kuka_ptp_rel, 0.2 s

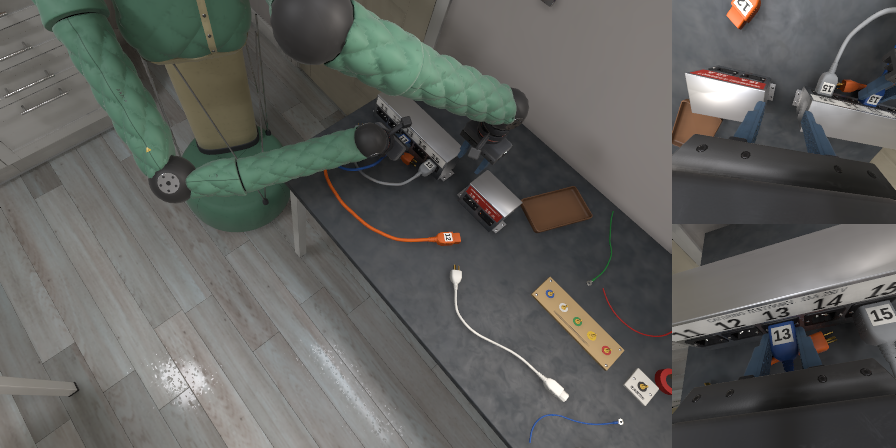R joints 53 -10 -85 85 -107 53 -29, 457 532 49, -30 68 -67, 91 40 0, 33. L joints 111 -7 122 107 -103 -57 23, 629 640 168, 0 0 -100, -92 -40 0, 52. Torso joints 723. Base. Camera 1079 90 1053, -37 16 -91, 26 96 6

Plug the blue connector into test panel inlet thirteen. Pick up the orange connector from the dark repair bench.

R: PTP_REL {A1 -0.04, A2 0.13, A3 0.02, A4 0.12, A5 -0.05, A6 -0.15, A7 -0.22}
R: GRIP(45.9)
